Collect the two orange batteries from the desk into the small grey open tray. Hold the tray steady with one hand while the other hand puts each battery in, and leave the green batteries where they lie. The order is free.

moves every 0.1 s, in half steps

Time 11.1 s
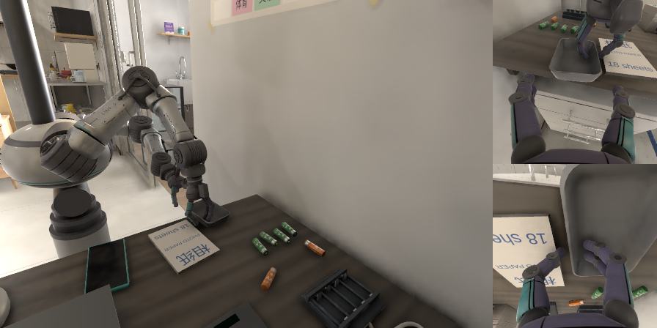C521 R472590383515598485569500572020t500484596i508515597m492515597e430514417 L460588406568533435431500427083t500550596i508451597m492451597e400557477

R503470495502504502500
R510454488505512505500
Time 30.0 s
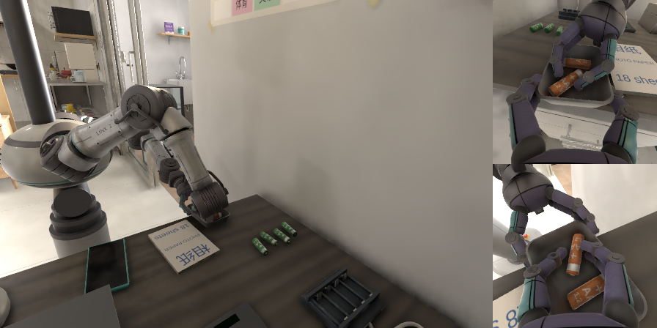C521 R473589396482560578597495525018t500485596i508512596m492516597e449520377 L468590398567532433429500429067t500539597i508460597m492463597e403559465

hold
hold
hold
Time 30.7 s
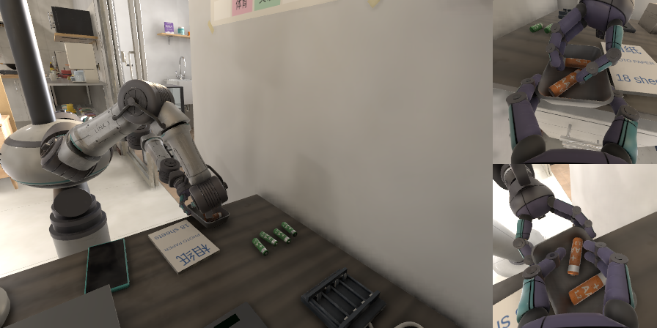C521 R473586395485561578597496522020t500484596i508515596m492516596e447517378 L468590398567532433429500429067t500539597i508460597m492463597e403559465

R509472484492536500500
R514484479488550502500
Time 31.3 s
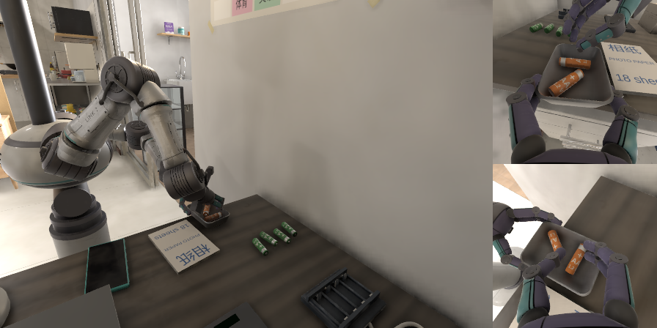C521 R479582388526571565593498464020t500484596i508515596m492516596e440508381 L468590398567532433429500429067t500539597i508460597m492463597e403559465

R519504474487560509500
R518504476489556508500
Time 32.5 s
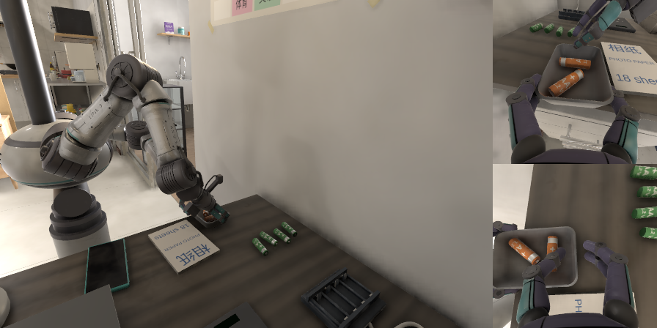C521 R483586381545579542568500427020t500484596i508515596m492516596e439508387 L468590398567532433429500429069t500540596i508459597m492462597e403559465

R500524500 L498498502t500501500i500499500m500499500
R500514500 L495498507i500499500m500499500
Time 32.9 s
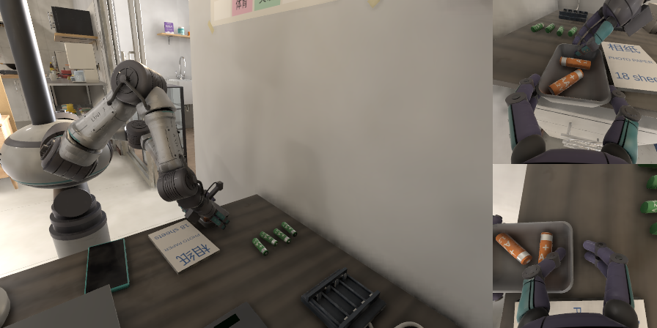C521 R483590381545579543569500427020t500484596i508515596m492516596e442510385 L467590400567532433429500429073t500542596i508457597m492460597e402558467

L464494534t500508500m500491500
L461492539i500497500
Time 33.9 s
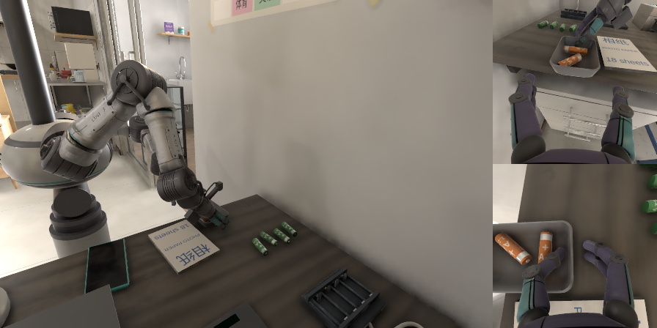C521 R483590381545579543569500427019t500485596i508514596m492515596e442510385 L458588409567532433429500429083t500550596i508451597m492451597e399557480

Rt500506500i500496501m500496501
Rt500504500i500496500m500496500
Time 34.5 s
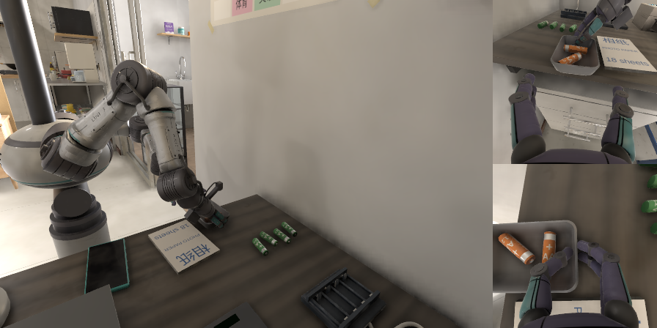C521 R483590381545579543569500427003t500493596i508508597m492507597e442510385 L458588409567532433429500429083t500550596i508451597m492451597e399557480

Rt500501500i500495500m500494500
Rt500504498i500496499m500497499
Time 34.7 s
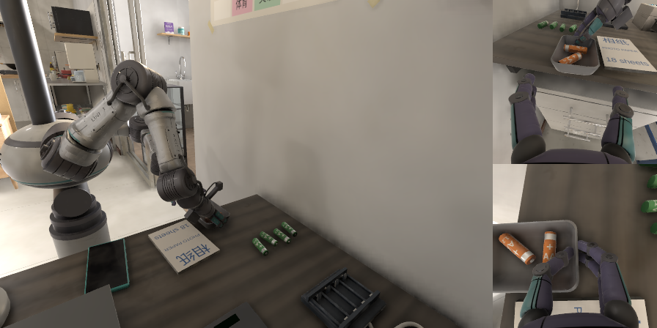C521 R483590381545579543569500427001t500494597i508507598m492505597e442510385 L458588409567532433429500429083t500550596i508451597m492451597e399557480

Rt500510494i500492496m500494496
Rt500516491i500489494m500491494
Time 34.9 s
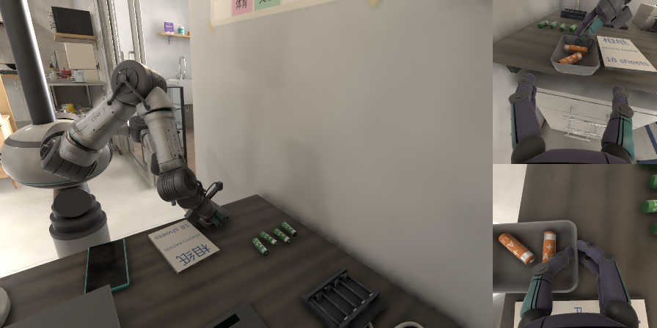C521 R483590381545579543569500427000t500495596i508506597m492504596e442510385 L458588409567532433429500429083t500550596i508451597m492451597e399557480

R502500502i500489494
R507500505500498500500i500488494m500490495
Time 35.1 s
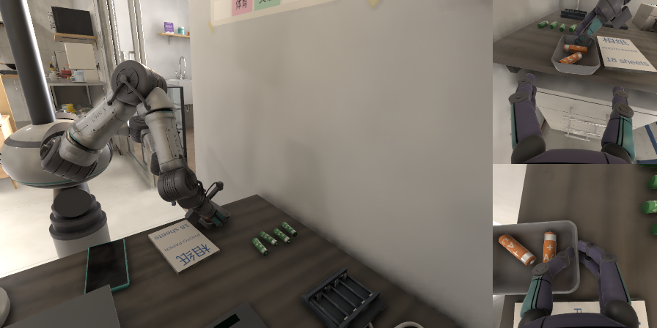C521 R484590382545579543569500428000t500496596i508506597m492504596e442510386 L458588409567532433429500429083t500550596i508451597m492451597e399557480

R514498507
R523498512500498500500
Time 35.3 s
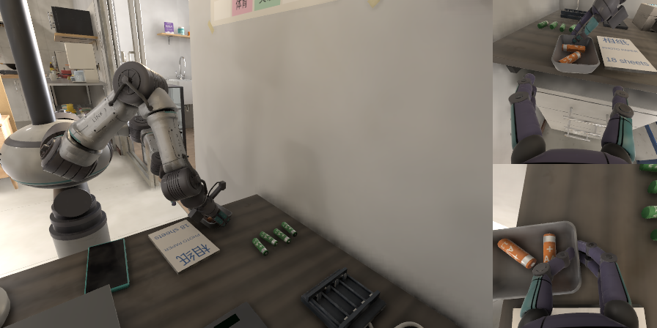C521 R485590383544579543570500428000t500496595i508506597m492504596e442511386 L458588409567532433429500429083t500550596i508451597m492451597e399557480

R532498518500494500500
R537498523500492500500
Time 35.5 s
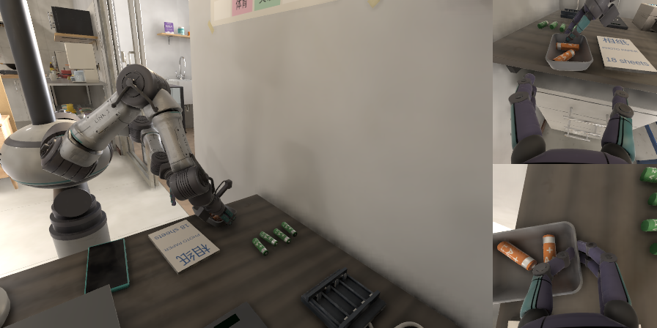C521 R489590385543579544571500430000t500496595i508506597m492505596e443512387 L458588409567532433429500429083t500550596i508451597m492451597e399557480

R541498522500494500500
R544500524500494500500
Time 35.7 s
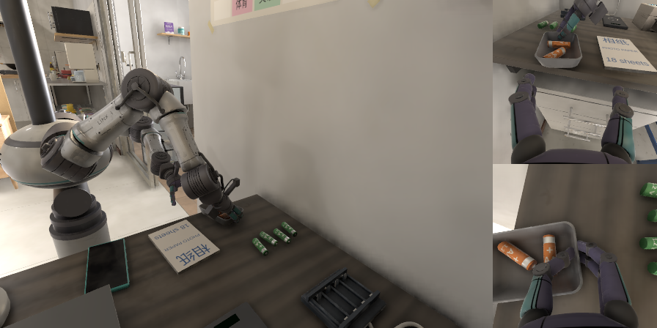C521 R494590387542579545573500432000t500496595i508506597m492505596e445514388 L458588409567532433429500429083t500550596i508451597m492451597e399557480

R544500524500492500500
R544498524500492500500
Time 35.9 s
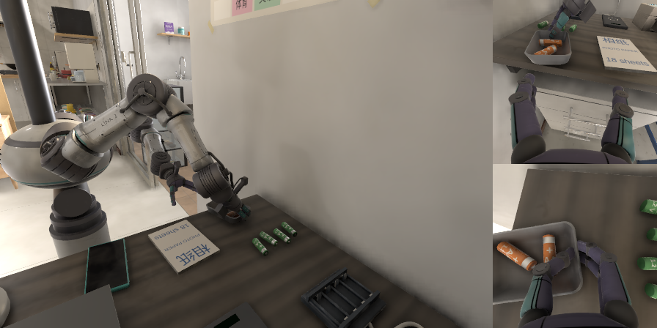C521 R499590390540579546575500434000t500496595i508506597m492505596e446516390 L458588409567532433429500429083t500550596i508451597m492451597e399557480

R544498524500492500500
R544498524500492500500
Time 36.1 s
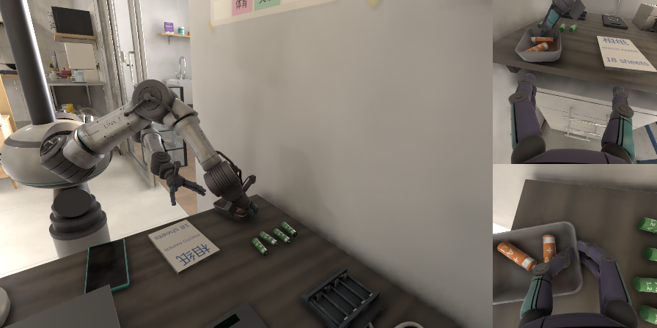C521 R504590393539579547577500436000t500496595i508506597m492505597e448519391 L458588409567532433429500429083t500550596i508451597m492451597e399557480

R544500524500492500500
R542500524500494500500
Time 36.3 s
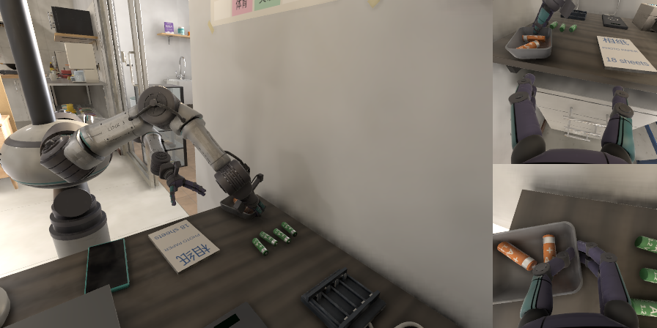C521 R509590395537579548579500439000t500496595i508506597m492505596e450523392 L458588409567532433429500429083t500550596i508451597m492451597e399557480

R539500521500494498500
R532498518500494498500
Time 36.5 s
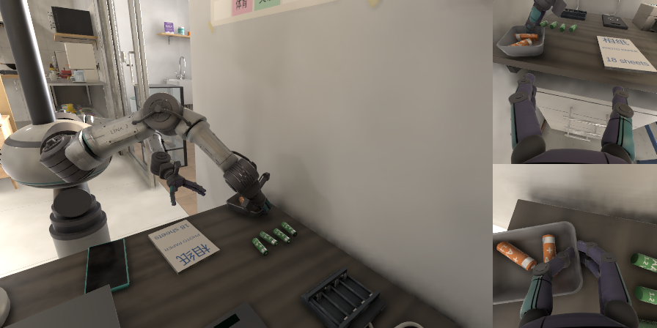C521 R513590398536579549580500441000t500496595i508506597m492505596e452526393 L458588409567532433429500429083t500550596i508451597m492451597e399557480

R525500513500496500500
R516500509
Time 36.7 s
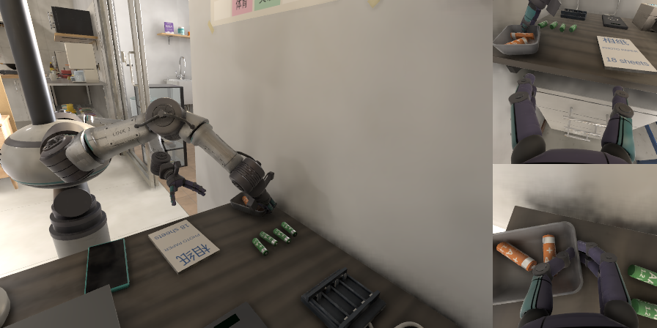C521 R515590399536579550581500442000t500496595i508506597m492505596e453529393 L458588409567532433429500429083t500550596i508451597m492451597e399557480

R507500505
hold
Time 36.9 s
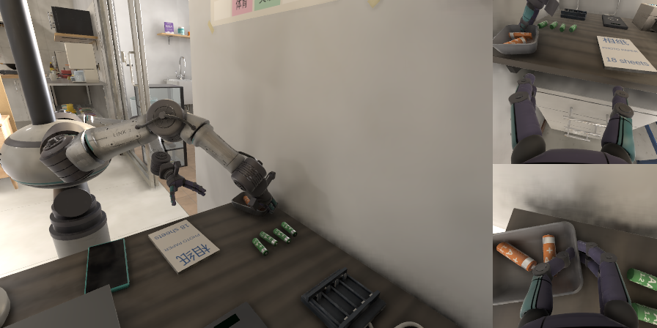C521 R516590399536579550581500441000t500496595i508506597m492505596e453530393 L458588409567532433429500429083t500550596i508451597m492451597e399557480

hold
R500498500t500510495i500490495m500492496
R500496500t500503499i500497499m500497499
Rt500499500i500501500m500501500
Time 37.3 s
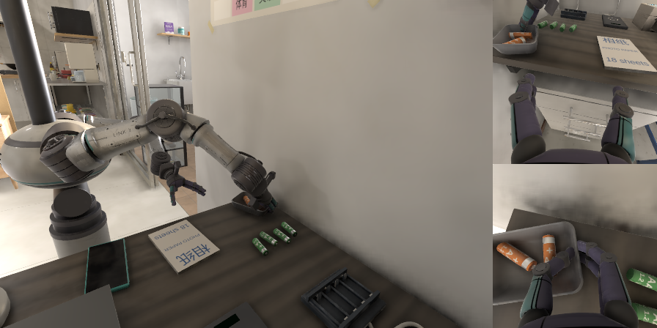C521 R516590399536579550581500441000t500495596i508506597m492505597e453530393 L458588409567532433429500429083t500550596i508451597m492451597e399557480

hold
R500498500i500501500
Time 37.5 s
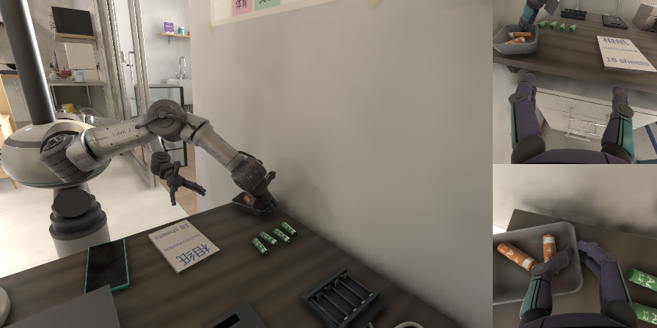C521 R516590399536579550581500441002t500494596i508507597m492506597e453530393 L458588409567532433429500429083t500550596i508451597m492451597e399557480

R500496500t500499500m500501500
R500490500t500497500i500503500m500503500
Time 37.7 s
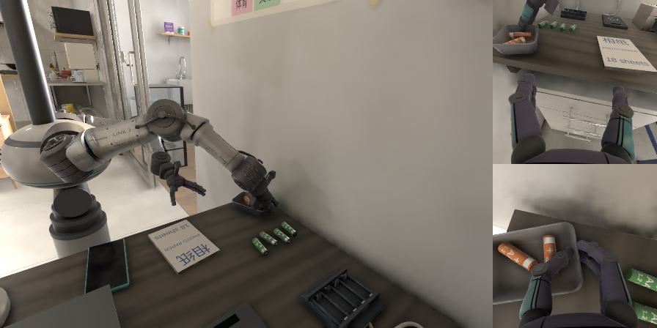C521 R516589399536579550581500441003t500493596i508508597m492507597e453530393 L458588409567532433429500429083t500550596i508451597m492451597e399557480

R500482500t500493500i500506500m500507500
R498466498t500490500i500509500m500509500
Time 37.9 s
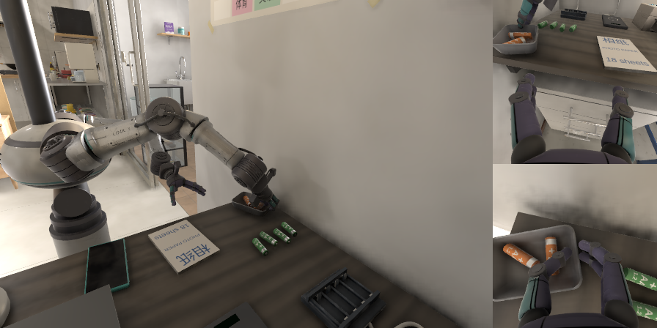C521 R516587399536579550581500441010t500489596i508511597m492511597e453529393 L458588409567532433429500429083t500550596i508451597m492451597e399557480

R491452498t500488500i500511500m500511500
R479444496t500488500i500512500m500512500e477452499
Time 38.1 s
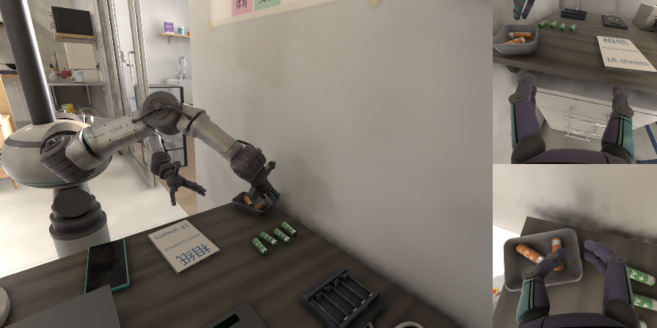C521 R515581399536579550581500441024t500482596i508518597m492517597e451526393 L458588409567532433429500429083t500550596i508451597m492451597e399557480

R465442497t500488500i500512500m500512500
R452448494t500490500i500510500m500511500
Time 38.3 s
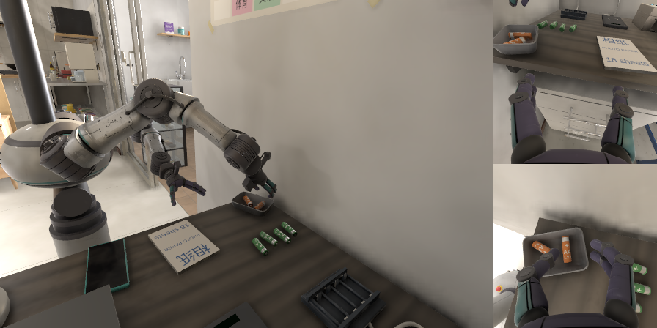C521 R510575399536579550581500441038t500475596i508525597m492524597e448519393 L458588409567532433429500429083t500550596i508451597m492451597e399557480

R447454492t500493500
R456466495
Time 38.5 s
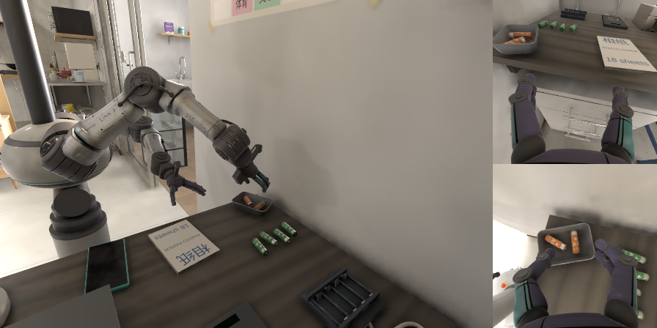C521 R505570398536579550581500441046t500471596i508528597m492528597e443513394 L458588409567532433429500429083t500550596i508451597m492451597e399557480

R471478496
R487490497
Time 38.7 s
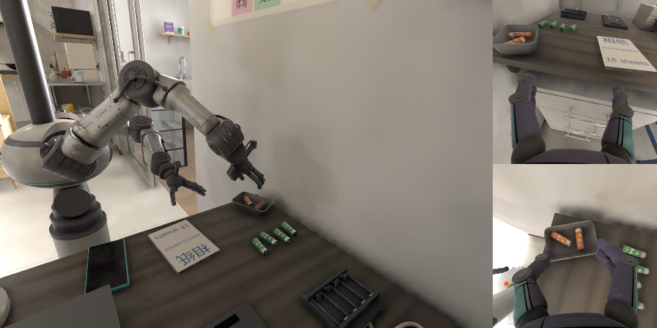C521 R502568397536579550581500441048t500470596i508529597m492529597e441510395 L458588409567532433429500429083t500550596i508451597m492451597e399557480

hold
hold
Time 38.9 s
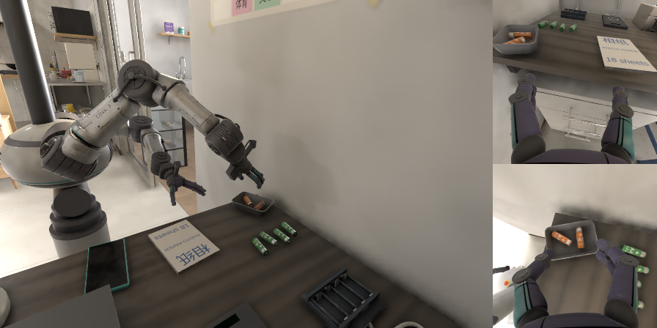C521 R502568397536579550581500441048t500470596i508529597m492529597e440510395 L458588409567532433429500429083t500550596i508451597m492451597e399557480

hold
hold
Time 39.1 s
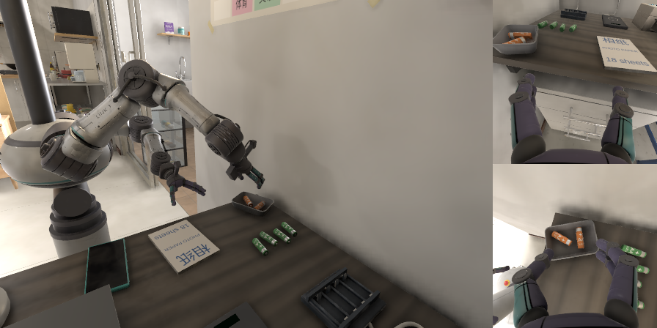C521 R502568397536579550581500441048t500470596i508529597m492529597e440510395 L458588409567532433429500429083t500550596i508451597m492451597e399557480

hold
hold
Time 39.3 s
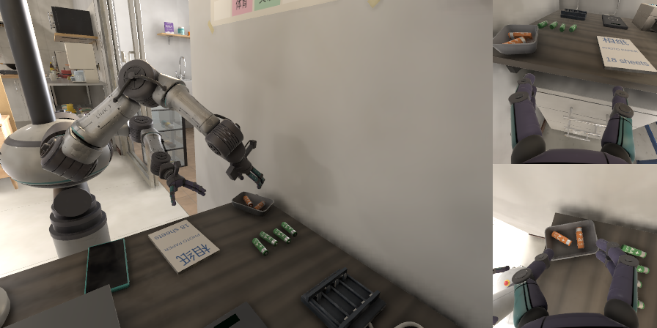C521 R502568397536579550581500441048t500470596i508529597m492529597e440510395 L458588409567532433429500429083t500550596i508451597m492451597e399557480

hold
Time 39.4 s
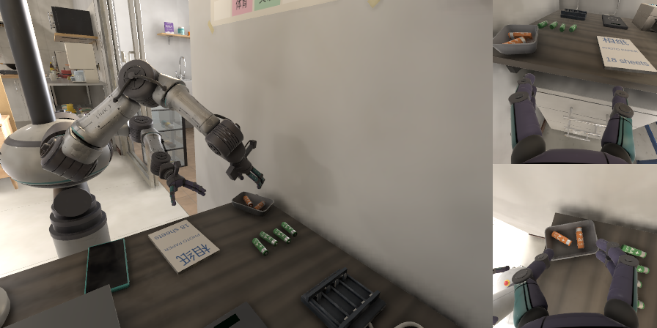C521 R502568397536579550581500441048t500470596i508529597m492529597e440510395 L458588409567532433429500429083t500550596i508451597m492451597e399557480

hold
hold
hold
R498498500
hold
hold
R500500500
done
